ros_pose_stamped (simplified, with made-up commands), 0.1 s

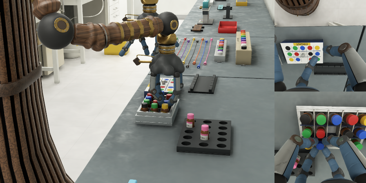R 546 -118 75, -1 0 -100, 74 67 -1, 22, tips 0 -21 178, 21 -1 178, 0 20 178, -20 0 178. L 442 262 162, 0 0 -100, -65 76 0, 26, tips 0 23 179, 146 0 158, 0 -23 179, -146 0 158. Camera 676 -1697 625, -14 94 -31, 99 14 -2
right_pose: {position: {x: 0.5455, y: -0.1175, z: 0.0745}, orientation: {x: -0.406, y: -0.914, z: 0.002, w: 0.002}}
right_gripper: {position: 0.0217}
right_thumb: {thumb_x: 0.0000, thumb_y: -0.0211, thumb_z: 0.1780}
right_index: {index_x: 0.0208, index_y: -0.0005, index_z: 0.1781}
right_middle: {middle_x: -0.0002, middle_y: 0.0202, middle_z: 0.1782}
right_ring: {ring_x: -0.0204, ring_y: 0.0001, ring_z: 0.1782}
left_pose: {position: {x: 0.4422, y: 0.2622, z: 0.1621}, orientation: {x: -0.347, y: 0.938, z: 0.001, w: 0.001}}
left_gripper: {position: 0.0263}
left_thumb: {thumb_x: 0.0000, thumb_y: 0.0231, thumb_z: 0.1786}
left_index: {index_x: 0.1459, index_y: 0.0000, index_z: 0.1577}
left_middle: {middle_x: -0.0003, middle_y: -0.0228, middle_z: 0.1788}
left_ring: {ring_x: -0.1459, ring_y: 0.0000, ring_z: 0.1576}

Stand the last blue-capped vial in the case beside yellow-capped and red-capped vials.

right_pose: {position: {x: 0.5457, y: -0.1175, z: 0.0769}, orientation: {x: -0.406, y: -0.914, z: 0.002, w: 0.002}}
right_gripper: {position: 0.0262}
right_thumb: {thumb_x: 0.0000, thumb_y: -0.0231, thumb_z: 0.1779}
right_index: {index_x: 0.0219, index_y: -0.0005, index_z: 0.1776}
right_middle: {middle_x: -0.0002, middle_y: 0.0227, middle_z: 0.1783}
right_ring: {ring_x: -0.0229, ring_y: 0.0001, ring_z: 0.1782}
left_pose: {position: {x: 0.4645, y: 0.2322, z: 0.1568}, orientation: {x: -0.346, y: 0.938, z: 0.000, w: 0.002}}
left_gripper: {position: 0.0267}
left_thumb: {thumb_x: 0.0000, thumb_y: 0.0235, thumb_z: 0.1786}
left_index: {index_x: 0.1458, index_y: 0.0000, index_z: 0.1577}
left_middle: {middle_x: -0.0003, middle_y: -0.0229, middle_z: 0.1789}
left_ring: {ring_x: -0.1456, ring_y: 0.0000, ring_z: 0.1579}
